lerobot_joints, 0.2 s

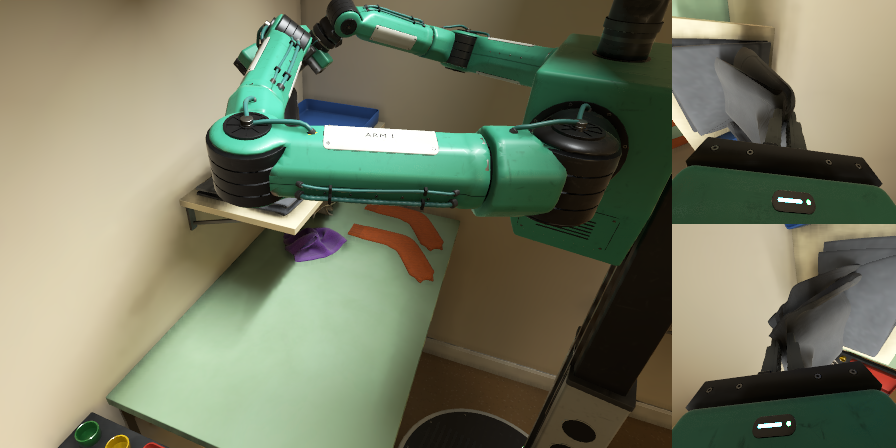R joints 86 29 -71 88 62 -66 -46, 779 -76 629, 64 32 -69, -70 -11 -70, 9. L joints 92 35 -80 98 56 -72 -20, 743 116 628, 71 -14 -69, 71 12 70, 8. Torso joints 934. Base. Camera 63 836 953, 43 -71 -56, -85 -53 2
{"right_j1.pos": 85.6, "right_j2.pos": 29.4, "right_j3.pos": -71.1, "right_j4.pos": 87.8, "right_j5.pos": 61.7, "right_j6.pos": -66.4, "right_j7.pos": -45.9, "right_grip.pos": 8, "left_j1.pos": 91.8, "left_j2.pos": 34.7, "left_j3.pos": -80.3, "left_j4.pos": 98.1, "left_j5.pos": 55.6, "left_j6.pos": -72.3, "left_j7.pos": -19.9, "left_grip.pos": 7, "t1.pos": 933.7, "forward.pos": 0.0, "left.pos": 0.0, "turn_left.pos": 0.0}

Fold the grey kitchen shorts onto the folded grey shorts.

{"right_j1.pos": 85.5, "right_j2.pos": 26.7, "right_j3.pos": -70.9, "right_j4.pos": 81.4, "right_j5.pos": 61.0, "right_j6.pos": -63.4, "right_j7.pos": -49.4, "right_grip.pos": 5, "left_j1.pos": 91.0, "left_j2.pos": 33.2, "left_j3.pos": -80.3, "left_j4.pos": 92.8, "left_j5.pos": 54.0, "left_j6.pos": -69.0, "left_j7.pos": -22.9, "left_grip.pos": 4, "t1.pos": 933.8, "forward.pos": 0.0, "left.pos": -0.1, "turn_left.pos": 0.0}
